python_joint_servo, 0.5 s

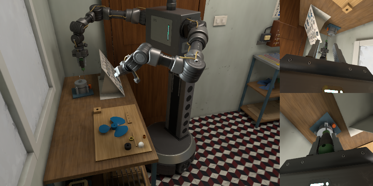R joints 100 41 -116 80 -72 11 79, 578 -398 223, 0 0 -100, -75 66 0, 33. L joints 71 42 -62 102 -63 17 61, 530 114 327, 0 -78 -62, 100 0 0, 40. Torso joints 847. Base. Camera 1039 1063 842, -48 -71 -52, -82 57 -2
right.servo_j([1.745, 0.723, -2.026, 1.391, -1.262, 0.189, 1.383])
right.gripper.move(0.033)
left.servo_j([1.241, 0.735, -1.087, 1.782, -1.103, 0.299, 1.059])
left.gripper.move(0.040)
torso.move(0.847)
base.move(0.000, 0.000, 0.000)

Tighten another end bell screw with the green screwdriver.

right.servo_j([1.720, 0.726, -1.994, 1.371, -1.278, 0.174, 2.563])
right.gripper.move(0.020)
left.servo_j([1.239, 0.733, -1.090, 1.778, -1.102, 0.298, 1.056])
torso.move(0.848)
